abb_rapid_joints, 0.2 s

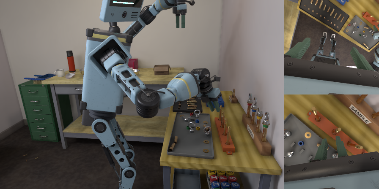R joints 48 54 -31 104 54 -81 -5, 525 -369 124, 43 6 -90, 52 -83 20, 23. L joints 143 4 -94 55 125 -111 56, 454 26 536, 1 0 -100, 0 -100 0, 110. Torso joints 497. Base. Camera 71 -1334 558, 8 95 -31, 99 -10 -6
T_ROB_R: MoveAbsJ [47.6,53.9,-30.9,104.1,53.7,-81.2,-4.7], vmax, fine, tool0;
T_ROB_R: g_MoveTo 23.3;
T_ROB_L: MoveAbsJ [143.2,3.9,-93.8,54.9,124.6,-111.5,56.4], vmax, fine, tool0;
T_ROB_L: g_MoveTo 110.0;
Set_torso [496.8];
Set_base [0.0,0.0,0.0];

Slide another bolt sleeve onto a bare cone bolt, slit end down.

T_ROB_R: MoveAbsJ [56.2,50.4,-39.3,101.3,52.2,-93.5,-14.3], vmax, fine, tool0;
Set_base [-0.1,0.1,0.0];
